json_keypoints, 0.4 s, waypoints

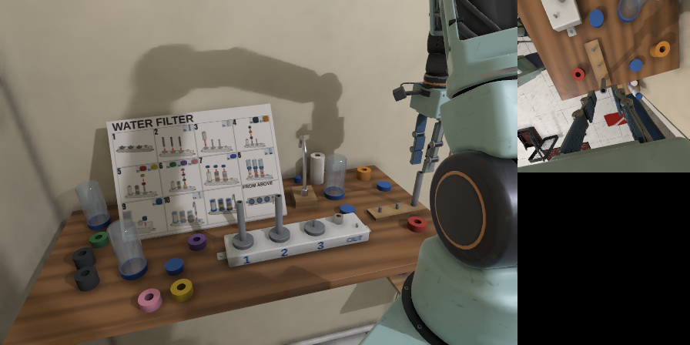R 265 -432 1004, 0 0 -100, 85 -53 0, 36. Base. Camera 0 335 1367, 67 -58 -47, -68 -74 -5
{"arm": {"points": [265.0, -432.4, 1123.6, 241.3, -417.6, 1003.5, 289.2, -447.2, 1003.6]}, "base": [0.0, 0.0, 0.000]}

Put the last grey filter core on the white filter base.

{"arm": {"points": [264.4, -432.8, 1080.3, 240.9, -418.2, 960.2, 288.7, -447.8, 960.4]}, "base": [-0.1, -0.2, 0.000]}
